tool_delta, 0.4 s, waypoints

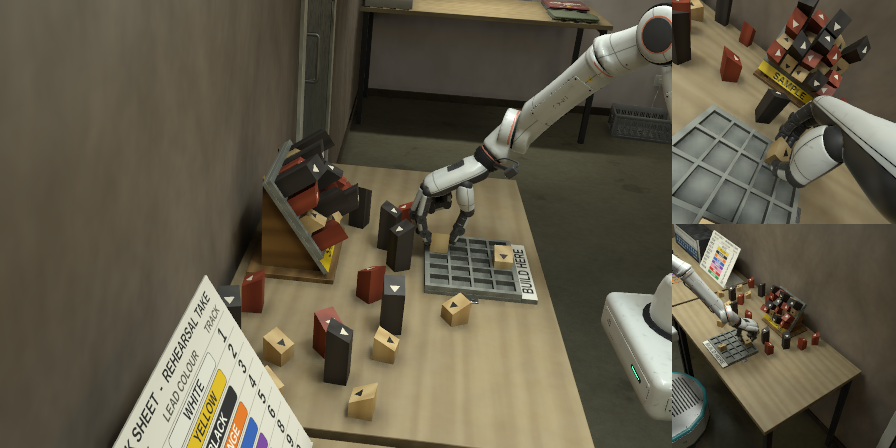R 281 756 1527, -2 100 -2, -99 -2 10, 33, tips 21 38 176, 34 93 178, 8 93 178, -15 61 80, -31 59 72. Base. Camera 814, 3 44 90, 100 -6 0

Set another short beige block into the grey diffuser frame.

R501500506500500500485t504537487i497481494m499482493r500500500l501500500 B500500500
